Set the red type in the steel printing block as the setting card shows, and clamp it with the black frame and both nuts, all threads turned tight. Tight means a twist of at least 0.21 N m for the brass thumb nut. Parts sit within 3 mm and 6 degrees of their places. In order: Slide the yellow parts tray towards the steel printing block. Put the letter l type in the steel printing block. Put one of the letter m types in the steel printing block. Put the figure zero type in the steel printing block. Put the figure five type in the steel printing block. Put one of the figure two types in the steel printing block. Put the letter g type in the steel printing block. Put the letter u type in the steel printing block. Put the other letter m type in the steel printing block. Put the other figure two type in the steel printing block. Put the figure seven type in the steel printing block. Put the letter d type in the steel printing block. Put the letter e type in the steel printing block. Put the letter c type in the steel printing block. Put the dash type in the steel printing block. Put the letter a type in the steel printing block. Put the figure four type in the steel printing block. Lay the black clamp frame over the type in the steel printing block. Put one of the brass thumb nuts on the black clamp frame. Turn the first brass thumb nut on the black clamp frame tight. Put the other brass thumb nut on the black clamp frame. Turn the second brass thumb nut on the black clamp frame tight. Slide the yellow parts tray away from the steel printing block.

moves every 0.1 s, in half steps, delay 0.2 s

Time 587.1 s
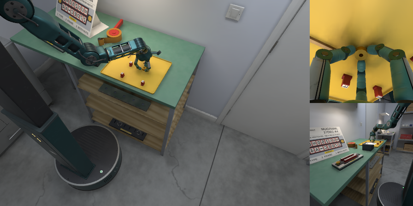C555 R487726481500600499460500408028t500477651i519511651m480511651e422661436

R500492500t500504499i495497498m505497498
R500478500i494497498m506497498
R501462502499496498500t500505498
R500448504498490494500i494497497
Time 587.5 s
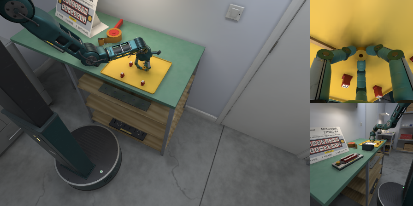C555 R488724481500600499460500408024t500479652i517510651m483510651e421661436

R494450518492472486500
R489466537483444470500
R482480555479426459500
R476484566478420457500
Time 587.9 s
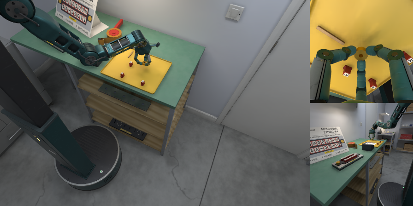C555 R487714485514599495483497402024t500479652i517510651m483510651e419662438

R472486572480418458500
R466488579483418459500
R460490582485420459500
R454490582489420457500
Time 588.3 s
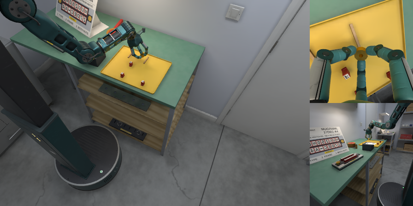C555 R481711503551586502545475414023t500479652i517510651m483510651e412664442

R448490582489422459500
R443486582491424458500
R439488577492426460500
R438488574492428460500
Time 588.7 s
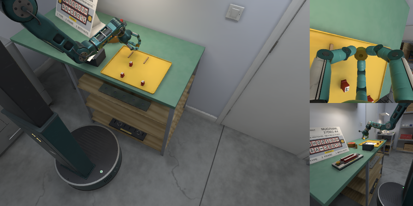C555 R469708522567567532573450454023t500479652i517510651m483510651e404666444

R436486570494428459500
R431486563494430459500
R426486561495430461500
R422484558495430461500
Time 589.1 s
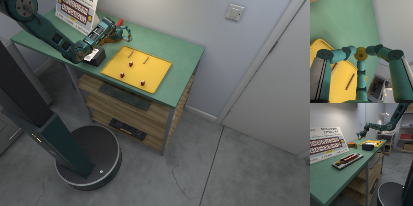C555 R454705538559550564567426496023t500479652i517510651m483510651e399667444

R420486553496432458500
R418486547496432458500
R414488542496430458500
R411488537495430457500
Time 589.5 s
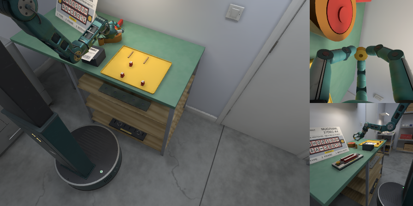C555 R438702549537539585539411524023t500479652i517510651m483510651e395668445

R408490530497430456500
R408490523496428454500
R405492516495426452500
R402494510495426452500
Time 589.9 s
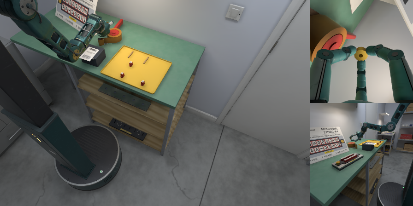C555 R417699556500536593490407535023t500479652i517510651m483510651e393668447

R403498501495424452500
R404498494497422451500
R406502487496422450500
R409506479498422449500
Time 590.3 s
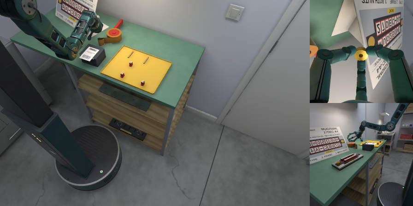C555 R394699556463546581441421518023t500479652i517510651m483510651e390667449

R412510472498420449500
R416512466498420449500
R421512461499422451500
R426514457499422451500
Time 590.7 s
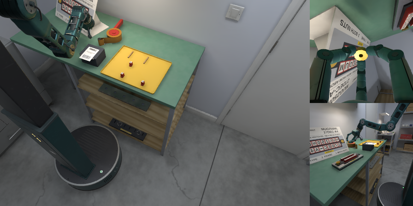C555 R372702549444569546417454468023t500479652i517510651m483510651e385666451

R432516457501422450500
R438516454501420450500
R446518453501420450500
R451520455501422450500
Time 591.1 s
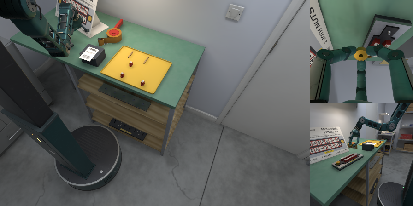C555 R358706538457589515439484422023t500479652i517510651m483510651e379666451

R459522459501424450500
R468522464501424450500
R476522473502438458500
R487526484502458473500
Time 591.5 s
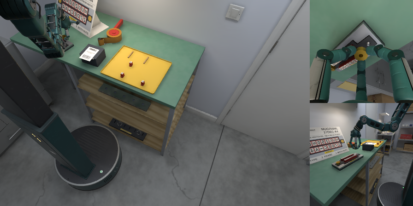C555 R350711529490599500488499401023t500479652i517510651m483510651e372667449

R494522492501478487500
R500510496500492496500
R502502499
hold
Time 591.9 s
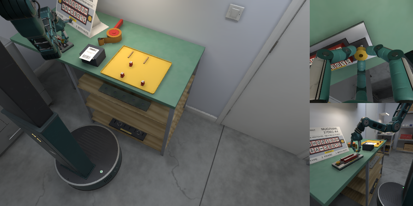C555 R349715527500600500503500400023t500479652i517510651m483510651e371667448

hold
R500514500t500509496i491494496m511494495
R500528500t500511495i488493494m513493493
R500526500i488492494m513493493
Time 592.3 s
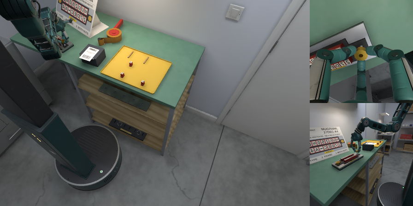C555 R349717527499600500503500400023t500480651i517510651m483510651e371667448

R500516500500506500500t500511495
R500508500499542498500
R500502500499580498500
R500502500500596500500
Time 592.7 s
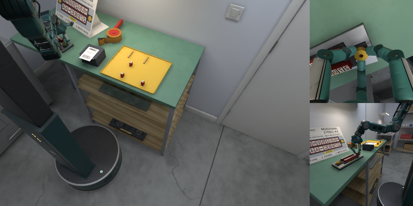C555 R349720527500600500481499402022t500480651i516509651m483510651e370667448

R500502500500600500500
R500502500499600498500
R500502500499600498500
R500502500500600500500
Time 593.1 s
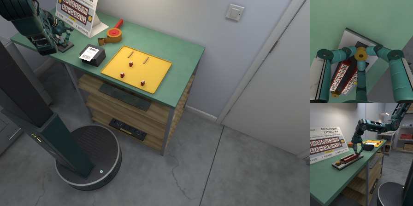C555 R349720527500600500419500441022t500480651i516509651m483510651e364662455

R500502500498598501500
R500502500498598501500
R500502500497600499500
R500502500497600499500
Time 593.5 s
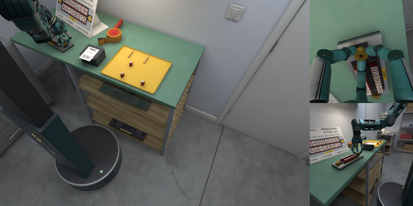C555 R349720527499600500400499503022t500480651i516509651m483510651e358652468

R502502499500592500500
R502502499500556500500
R502502499498520501500
hold
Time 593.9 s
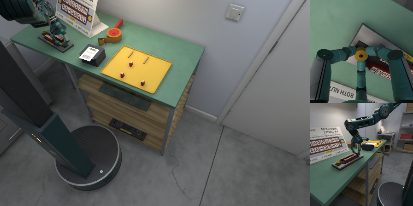C555 R349720527500600500422500562022t500480651i516509651m483510651e357640480

hold
Rt500508496i491494495m510495495
Rt500503499i497498499m504498499
Rt500499500i501500500m499500500
Rt500499500
Rt500498500i501501500m499501500
Rt500497500i502501500m499501500
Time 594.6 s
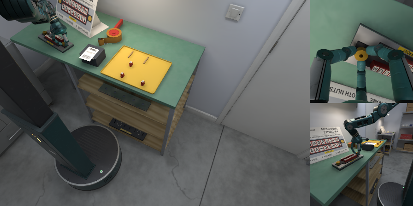C555 R349720527499600499422500563026t500479651i518510651m481511651e357639481

Rt500498500
Rm499501500
R500498500502492499500
R499498503502456499500t500499500i501501500
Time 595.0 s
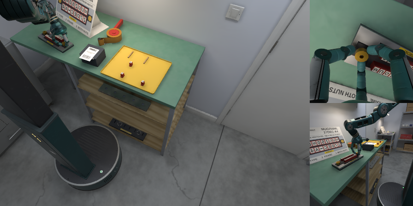C555 R349720527499600499422500562029t500477651i519511651m480511651e357639481

R498498501500418500500t500498501i502501501m498501501
R499498498500400500500t500497501i503502501
R501500497500396500500m498501501
R502500499500398500500
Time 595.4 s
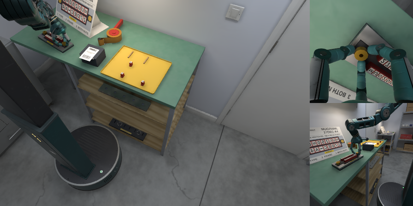C555 R349720527499600500401499515033t500475652i521512652m478512652e358650471

R502500499502398499500
R499500498502396499500m499501500
R499500498500396500500
R502502499501398502500
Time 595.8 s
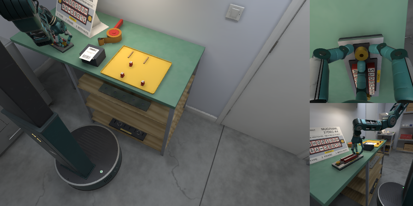C555 R349720527500600500414500449036t500474652i523513652m478513653e362661457

R502502499501398502500
R502500499500398500500
R502500499503404501500
R501500502503440501500
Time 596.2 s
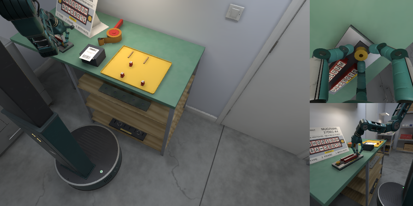C555 R349720527500600499476499403036t500474652i523513652m477513652e369667449

hold
hold
hold
hold
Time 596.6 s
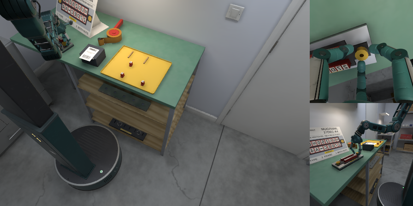C555 R349720528500600500512500401036t500474652i523513652m477513652e371667447

hold
R503502497
hold
hold
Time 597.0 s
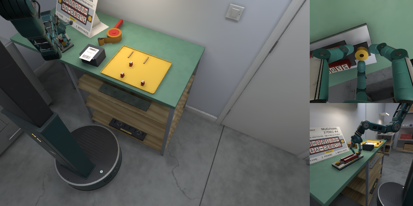C555 R349720527500600500511500401036t500474652i523513652m477513652e371668447

hold
Rt500504500i496498500m504498500
hold
Rt500504500i496498500m504497500
Rt500504500i496498500m504497500
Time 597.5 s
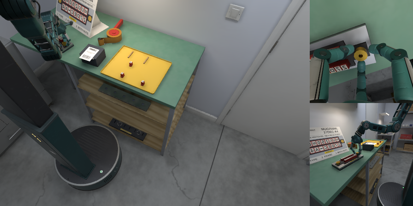C555 R349720527500600500511500401031t500477652i520512652m479512653e371668447

Rt500501500i499499500m502499500
Rt500505497i493496496m507496496
Rt500510495i488493493m513492492
Rt500513494i486492492m516491491
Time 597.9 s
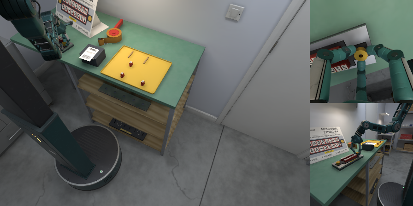C555 R349720527500600500511500401025t500478652i517510652m482510652e371668447

R500498500500522500500t500510496i490494495m512493494
R500498500498564501500t500508497m511494495
R500498500498594501500
R500498500499602498500t500509496m512493494
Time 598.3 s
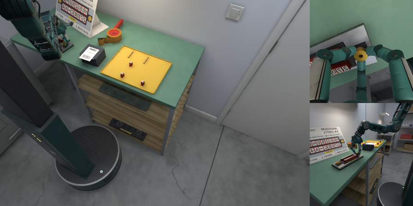C555 R349720527499600499489499401023t500479651i516509651m483510652e370667448

R500498500501602497500t500511495i488493494m514492492
R500498500502604499500t500512495i487492493m516490491
R500498500500604500500t500513494i486491492
R500498500497602499500m516490491
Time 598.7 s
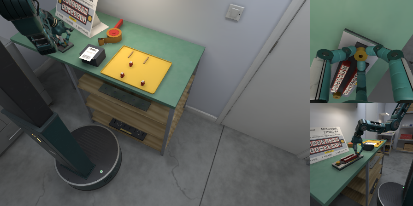C555 R349720527499600500422500437022t500480651i516509651m483510651e363662456

R500498500497602499500
R502498499500604500500
R502498499500604500500
R502498499500602500500
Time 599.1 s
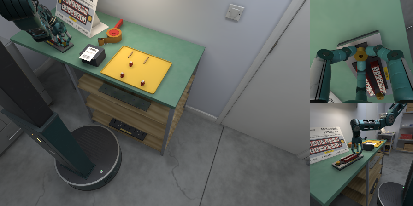C555 R349720527499600500401499511022t500480651i516509651m483510651e358651469

R504498498497580499500
R504498498497538499500
hold
hold
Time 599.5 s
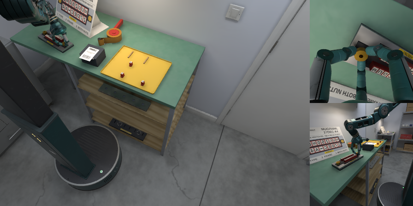C555 R349720527500600500421501562022t500481651i516509651m483510651e357639480

Rt500509496i489493494m513492493
Rt500503499i496498498m504497498
Rt500499500i501500500m499500500
Rt500499500
Rt500498500i501501500m499501500
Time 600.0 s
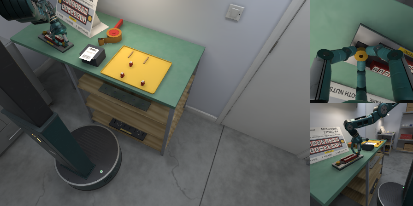C555 R349720527500600499422501562024t500480651i517510651m482510652e357639481

Rt500497500i501501500m499501500
R500500500i501501500m498501500
Ri501501499m499501499
hold
